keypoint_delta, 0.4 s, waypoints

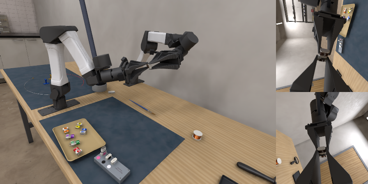R 50 165 664, 95 -29 -13, -31 -95 -10, 18. L 71 160 646, -65 29 -70, 31 94 10, 21. Camera 439, 3 41 91, 100 -8 0

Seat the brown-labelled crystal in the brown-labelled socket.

R501498494496490500502509502 L499497499497492500503511502
